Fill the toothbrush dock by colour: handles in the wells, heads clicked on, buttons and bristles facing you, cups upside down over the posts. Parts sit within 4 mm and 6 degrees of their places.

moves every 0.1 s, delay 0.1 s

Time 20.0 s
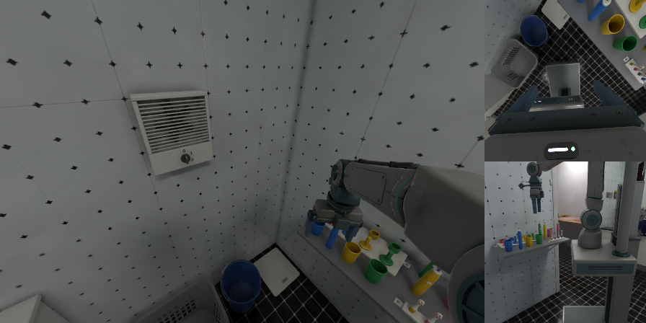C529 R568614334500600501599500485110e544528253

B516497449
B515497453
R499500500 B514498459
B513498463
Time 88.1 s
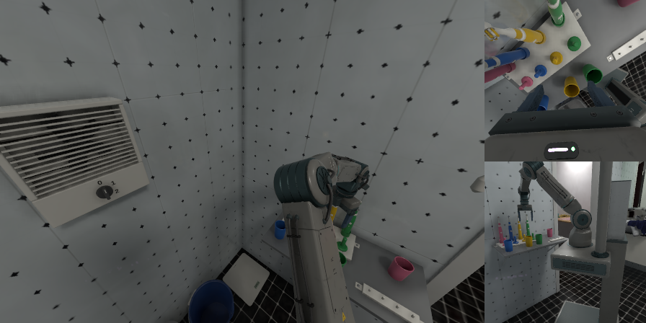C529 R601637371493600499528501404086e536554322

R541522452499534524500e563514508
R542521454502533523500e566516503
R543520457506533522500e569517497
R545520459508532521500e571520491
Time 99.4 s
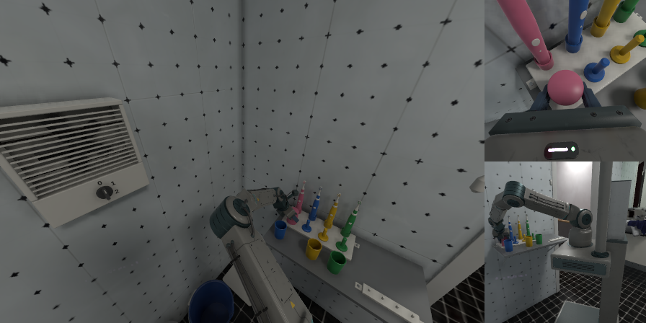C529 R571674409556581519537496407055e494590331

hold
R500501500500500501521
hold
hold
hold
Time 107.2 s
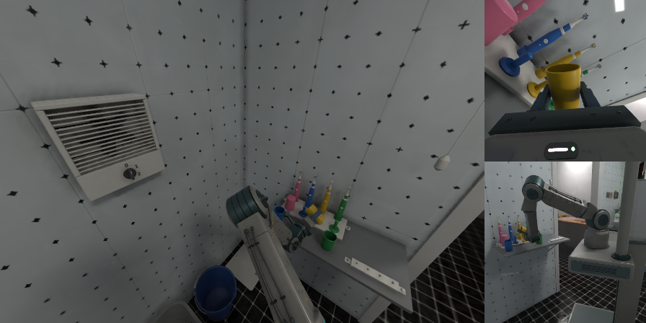C529 R595655397578500562519404477054e504584334

R513485512456502466500e486512498
R513489512456503467500
R513494512455503467500
R513498512455502467500
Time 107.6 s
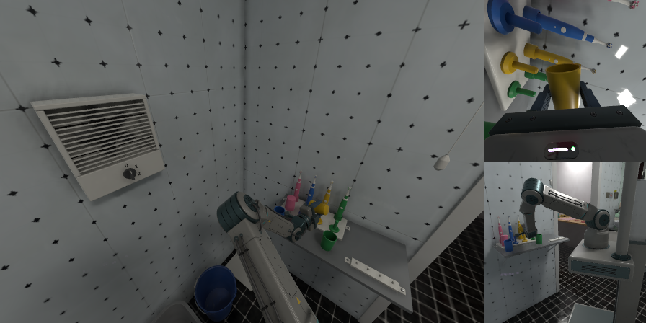C529 R600649402580500559473411537054e498589333

R513502512456502468500
R512506511459502471500
R510508510464502475500
R507507506474501482500e493536502
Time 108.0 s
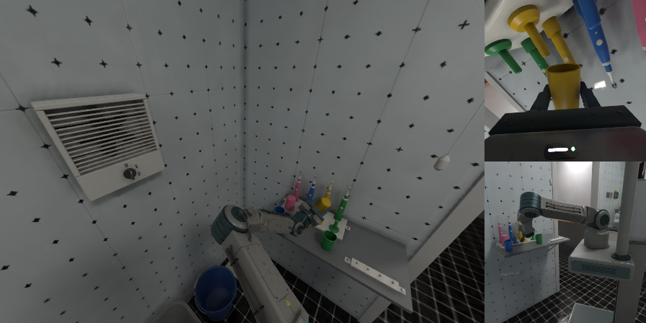C529 R606649407582500557446467578054e492604335

R505505504483501489500e492532499
R502503502492501494500e495521499
R500501501497500498500e496510498
Re500502500
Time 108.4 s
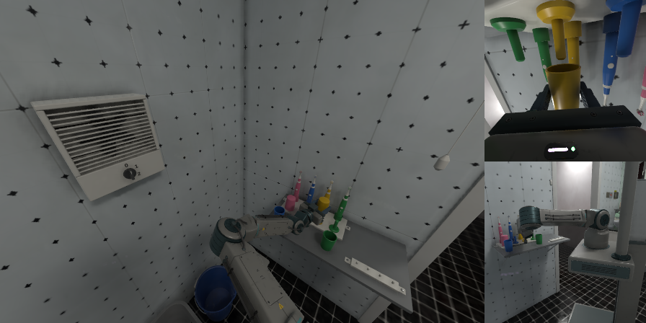C529 R608652409583500555445500583054e489617335

hold
R500501500
R500512499
R500522500499500500500
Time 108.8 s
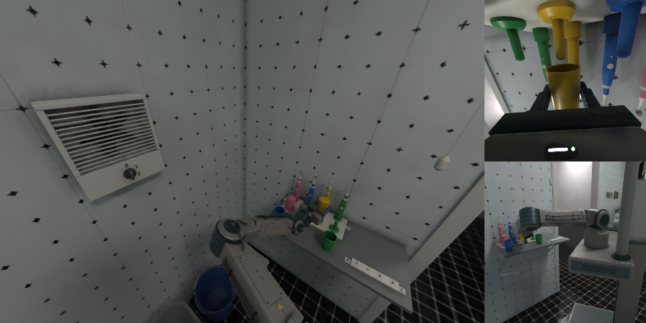C529 R608652409583500556444500583054e489617335

R500531500
R501533500499500501500e498541497
R500529500e499536497
R499521500
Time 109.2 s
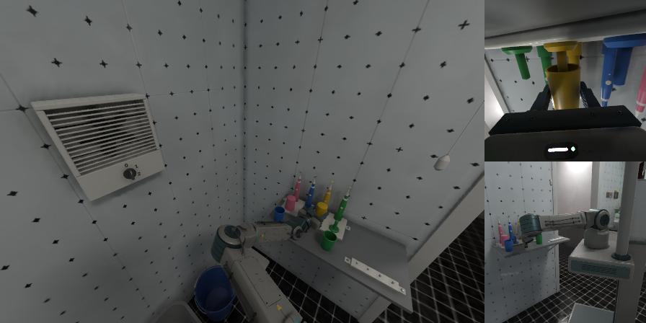C529 R608663409583501556444501583054e489628335

R500514499
R501510500
R500506500
hold
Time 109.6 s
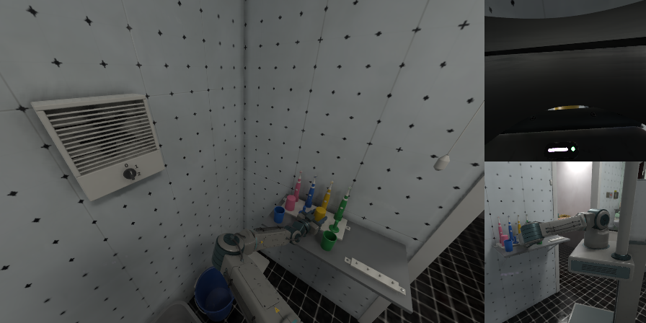C529 R608670409583501556444501583054e489635335

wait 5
R499499500
hold
hold
hold
R499500500500500500513
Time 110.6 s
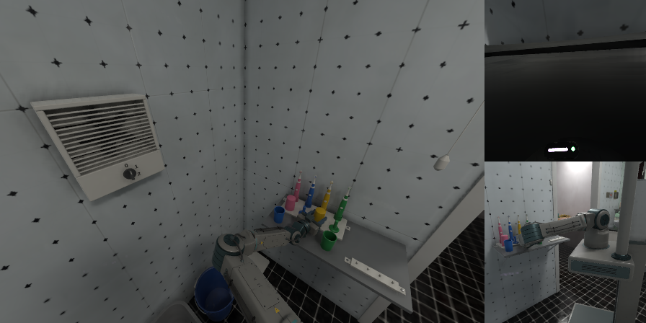C529 R608670409583501556444501583054e489635334

hold
hold
hold
R496495496
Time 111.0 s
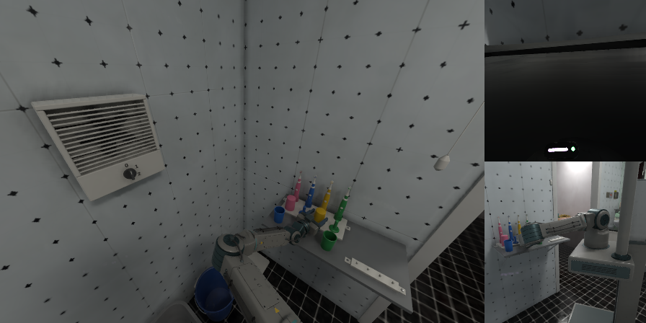C529 R607670409583501556444501583067e489635334

R488487491
R480482487505500508514
R477485485514500522500
R481492487522501534500e509407501
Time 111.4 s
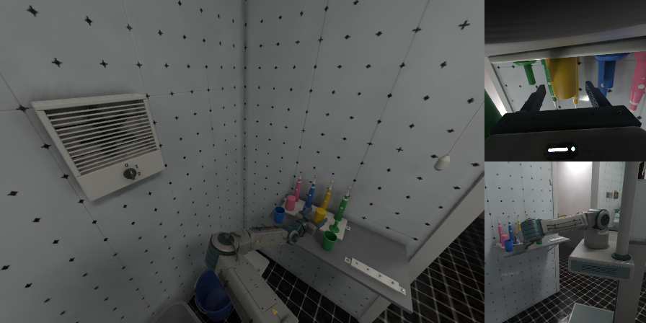C529 R602665406583505556444493583081e485630332

R485499491526501541500e534394505
R488503494527501544500e555396504
R488504494528500546500e570406500
R488503494529500546500e580419495
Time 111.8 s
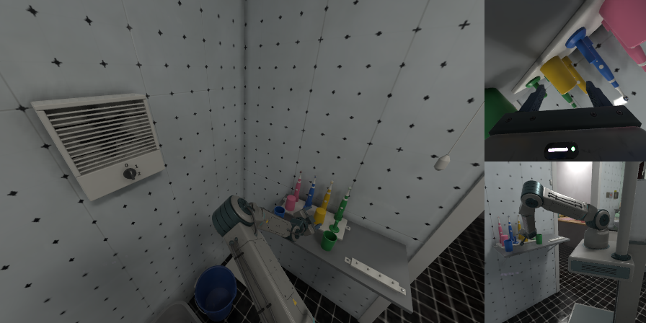C529 R595665402573529561466437570081e495591332

R488502493529500547500
R489500491529500547500
R491498487529500547500
R493497484529500547500
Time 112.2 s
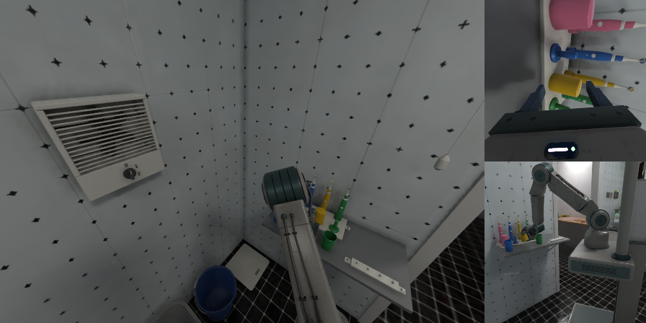C529 R590665399550541576519409537081e527563330

R495497481529500547500
R498496478529500547500
R501495475529500547500
R505494470529500546500
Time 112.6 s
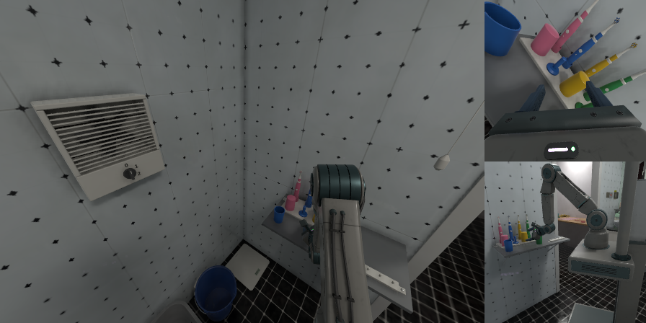C529 R589662391526530592573432502081e554558326

R512493465528500545500
R519492462525500540500
R525493462519500530500
R526495466512500519500
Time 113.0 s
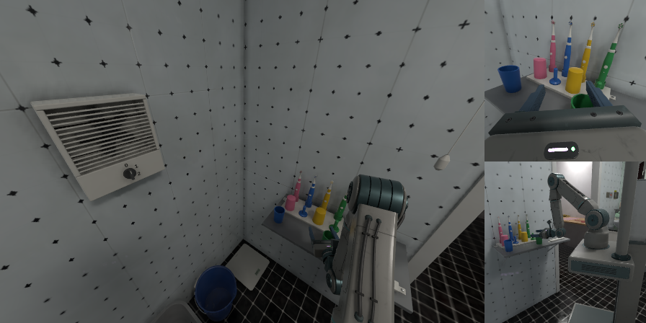C529 R593659377515506599598487486081e579566325

R521497476506500509500
R514499486
R507500494
R503501498500500500500
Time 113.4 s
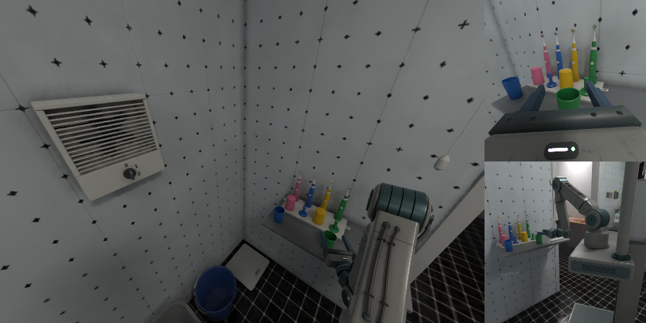C529 R601657368514500599599500486081e590570321

hold
hold
hold
R501513507
R502526513
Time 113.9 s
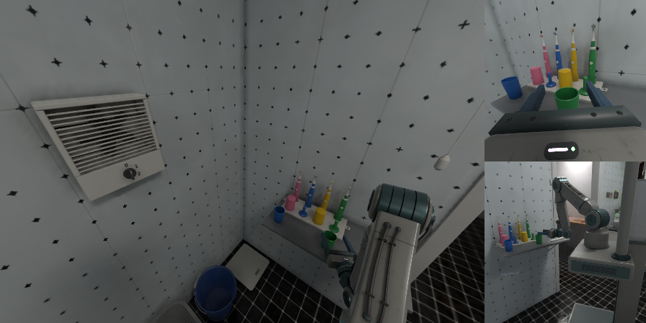C529 R601658368514500599599500486081e591570321

R503535517
R503535516
R501528512
R501519508500500500470
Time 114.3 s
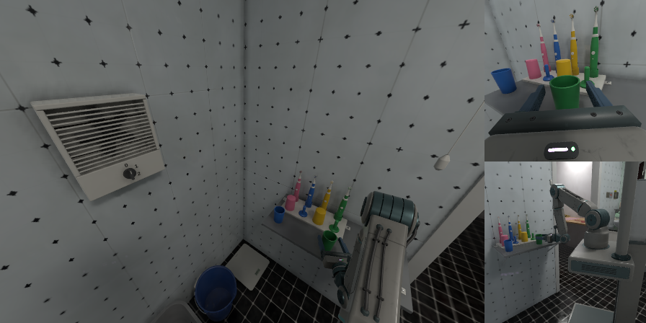C529 R602670374514500599599500486081e594582327

R500509504
hold
hold
R500498500
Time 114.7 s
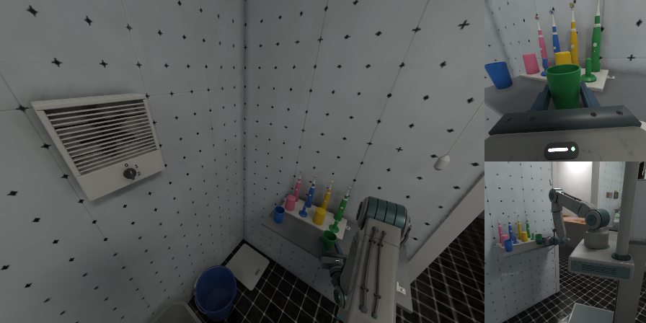C529 R602675376514500599599500486054e595588329

R500487500500500503496
R501475502501501508500
R503471508503501523500
R505475514506501540500e508474477
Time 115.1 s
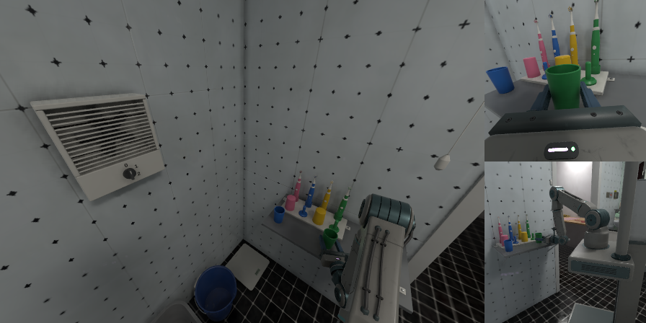C529 R603670376514500599599505486054e594582327

R506481517508502550500
R506485518509502553500
R506488518509502554500
R506488518510501555500
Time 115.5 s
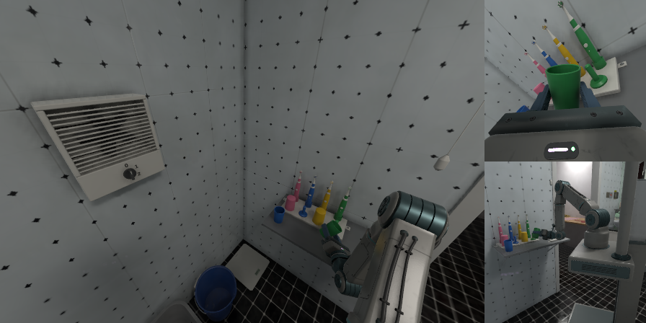C529 R605662383517500599576564487054e599574317

R506488518510501555500
R506488518510502554500
R507488517510502554500
R508489516511502554500
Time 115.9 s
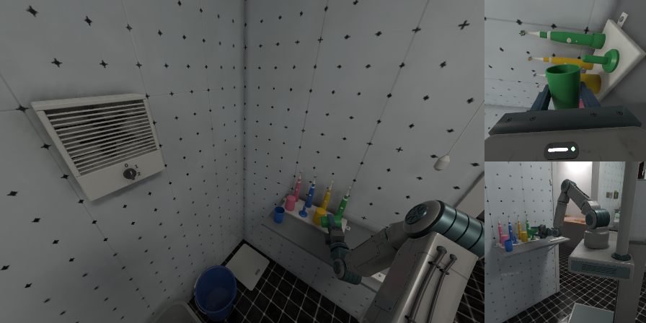C529 R607657390519500598510600498054e607573308

R512490513512502554500
R515492511512501554500
R518494508512501554500
R520495506512502553500e525520471
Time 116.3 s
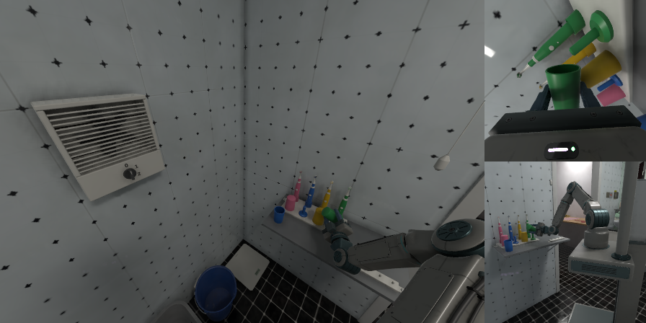C529 R612653396522500598439578514054e617577298

R520497503511502548500e523521472
R519498501510501541500e521522473
R516499500508501530500e516518478
R511499499505501520500
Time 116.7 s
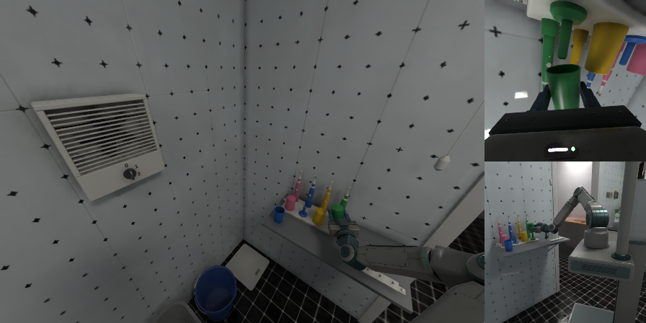C529 R620652398524500597405519523054e627586286

R504499500503500510500
hold
R500500500500500500500
hold
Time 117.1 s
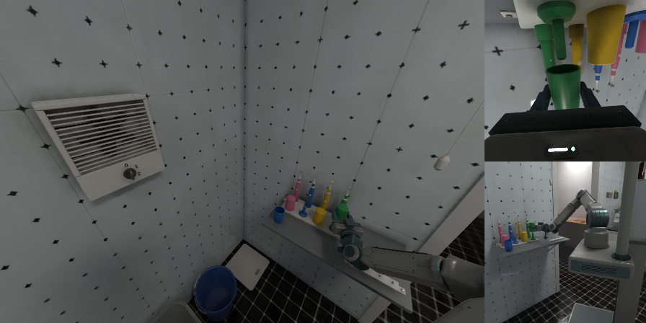C529 R623651398524500597403500524054e629590282

hold
R500512500
R499524500
R500533500
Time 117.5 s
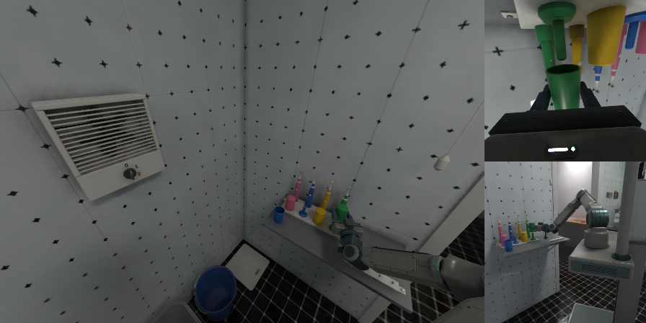C529 R623652398524500597403500524054e630590283

R500533500
R500528499
R499521500
R500515500
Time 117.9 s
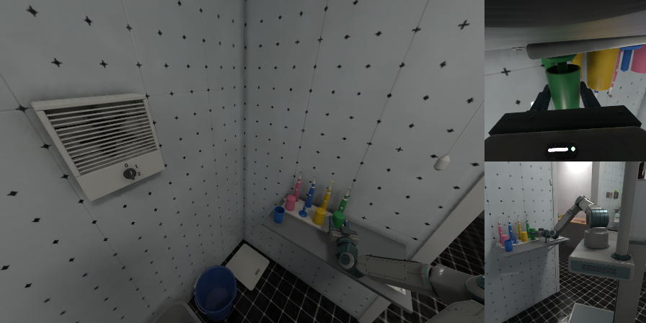C529 R623665398525500597403500525054e632602285

R500510500e500505504
R500506500
hold
hold
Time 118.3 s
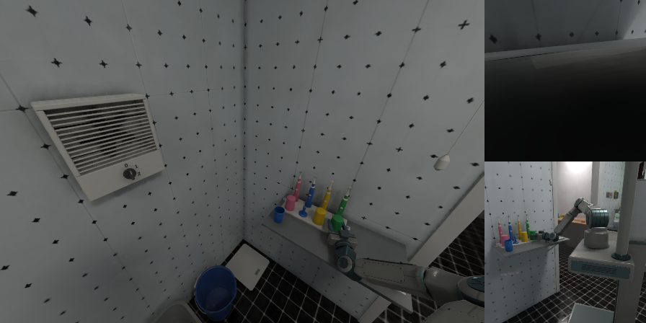C529 R623670398524500597403500524054e633605287

hold
R500500499500500500512
hold
hold
hold
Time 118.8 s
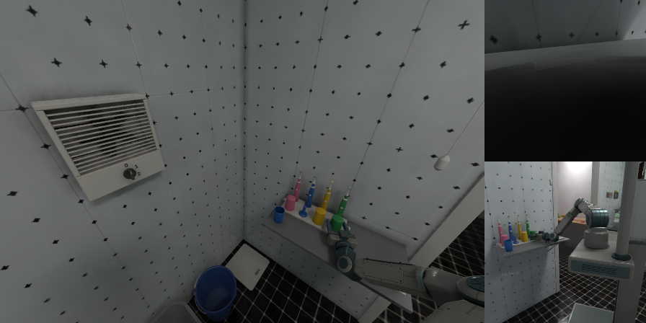C529 R623670398525500597403500525066e633606287

R498494495
R496485484499500499500
R493479478495500489514
R491480481488500472500
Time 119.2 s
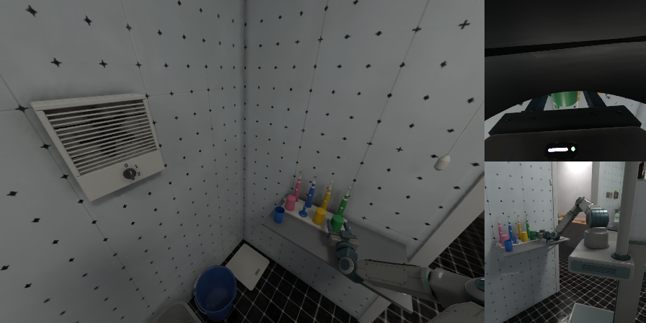C529 R622667393525500597403502525066e633603285

R489485491482500458500
R489491498478500451500
R490494501477500448500e457452540
R489495503477500447500e453459542
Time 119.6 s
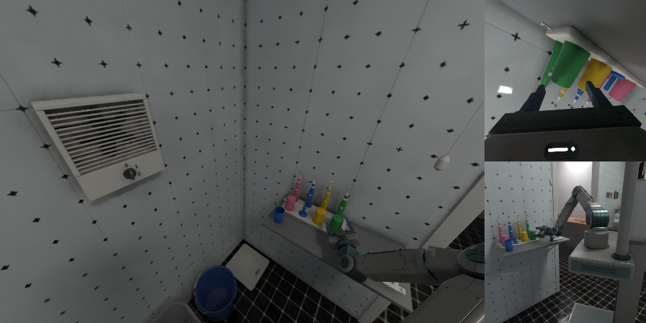C529 R618661390528510595422561516080e623583290

R485495505477500447500e451467542
R481496506477500447500e449474542
R475497507477500447500
R469497509476500447500
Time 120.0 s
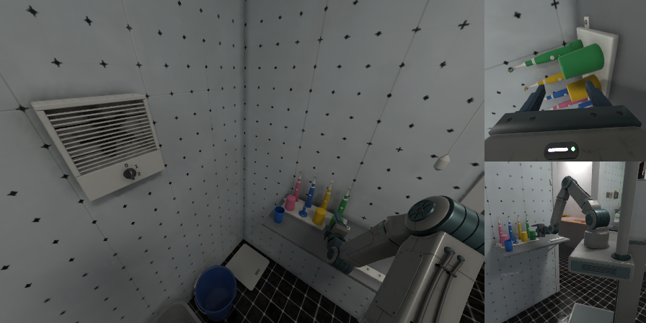C529 R611659392538516591485598489080e604569307

R461498511476501447500
R454498512477500447500
R447499514477500447500
R442499515477500447500
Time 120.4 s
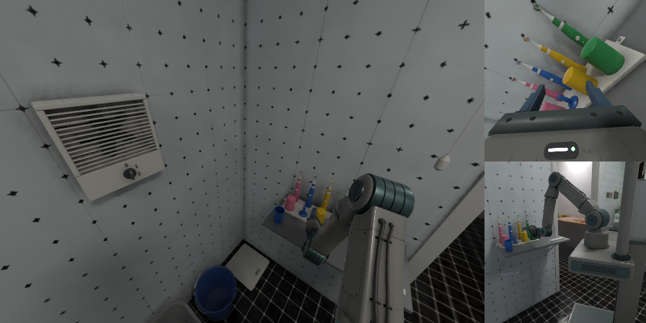C529 R595658396549512586553574459080e580565324

R437499517479500452500
R433499518483500459500e438514522
R434499518487501470500e447514515
R439500516491501480500
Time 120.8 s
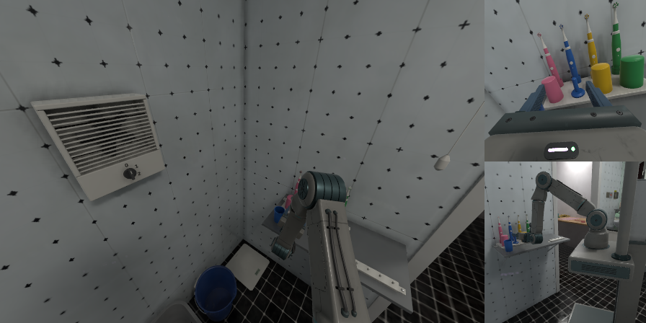C529 R569657403554502584583516446080e553570336

R450499513495500489500
R466500509498500495500
R481500505
hold
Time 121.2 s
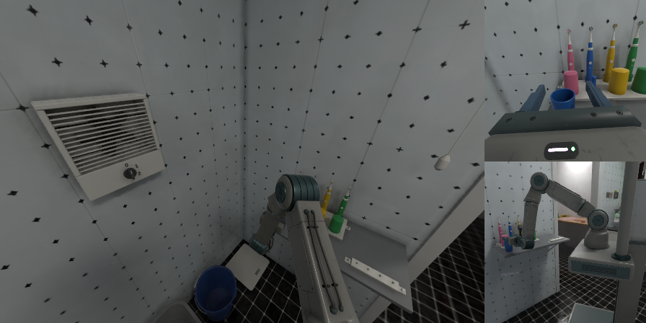C529 R551657408555500583583500445080e538573338

R498500501
hold
hold
hold
hold
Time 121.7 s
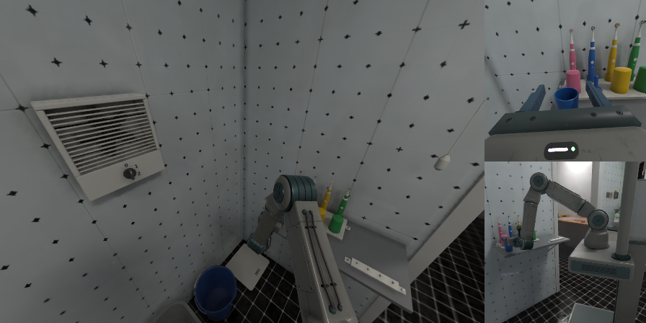C529 R550657408555500584584500445080e537574339

R501499500
hold
R501500499
hold
hold
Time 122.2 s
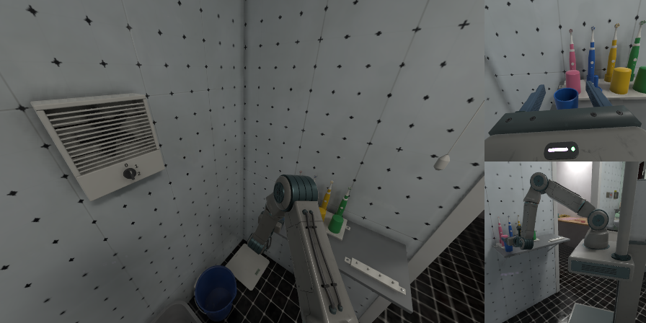C529 R550657408555500584584500445080e537574339

R503513506
R507527511
R509537514
R509535513
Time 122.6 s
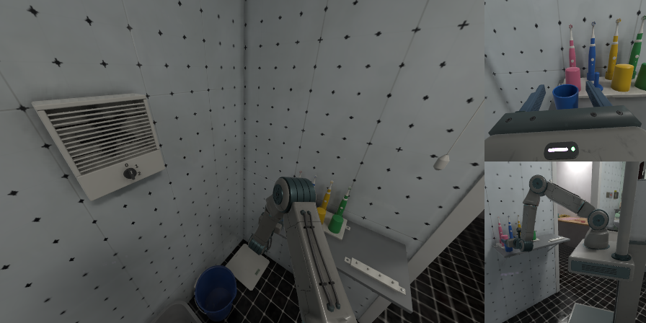C529 R551662410555500583583500445080e537579341

R507528510
R504519507500499500470
R502509503
hold
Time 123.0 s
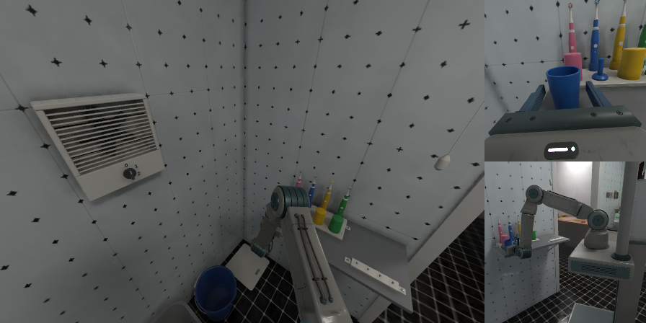C529 R554674414555500584584500445075e538590346

hold
R500498500
R501487500498500498500e504488496
R503474501496500494500
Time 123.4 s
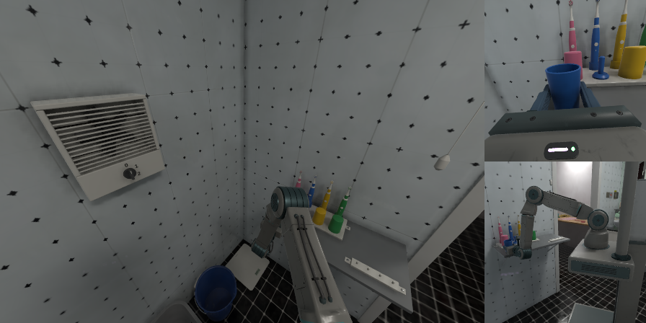C529 R554674415554500584584500446053e538590346

R510468502487501480500
R517471503478501466500
R521476504472501458500
R523479504471500455500
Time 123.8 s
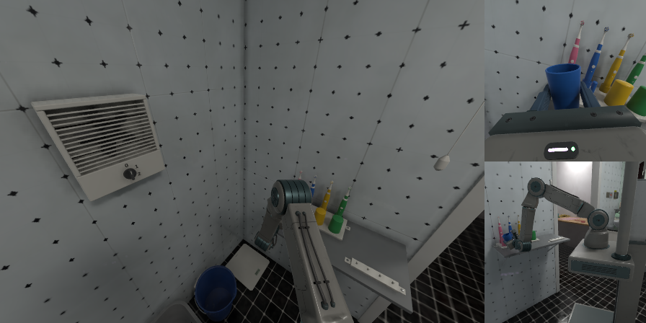C529 R559663416555500583577461449053e536580342

R523481504470500454500e487485490
R522481505469501454500e488487490
R523481505469501454500
R522481505469501454500
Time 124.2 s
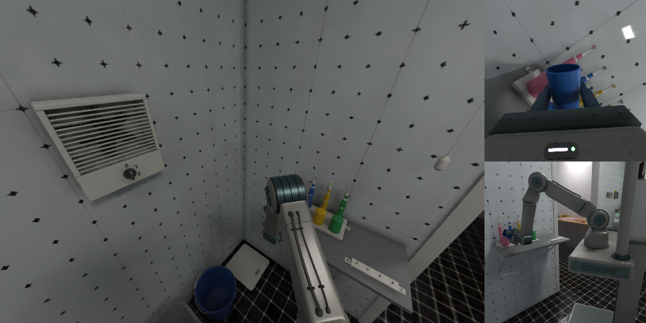C529 R568655418556500583532408479053e531573338

R523483504469501454500
R523486504469501454500
R523490504469500454500
R522494505469500454500e485507501
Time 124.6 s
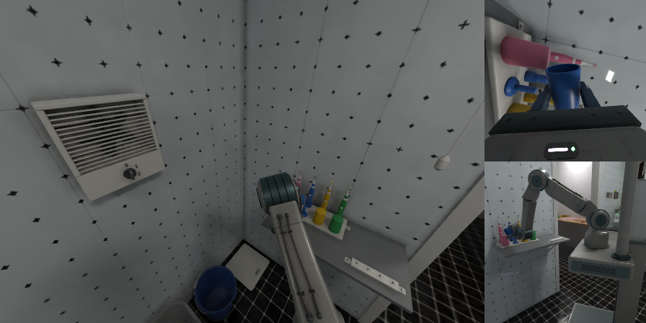C529 R578649419557500582469407522053e524571335

R522498505469501454500e485513504
R522502504469501455500
R520506504471500459500
R518508503475500465500e478527507
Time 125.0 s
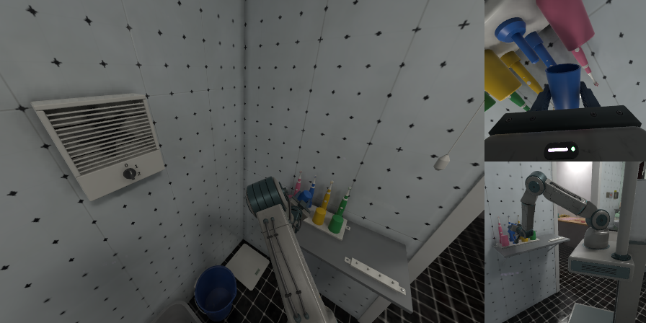C529 R586648421557500582425460553053e518576336

R513508502482501475500e475530506
R507506501489501483500e476527503
R503502501495500492500e485516501
hold
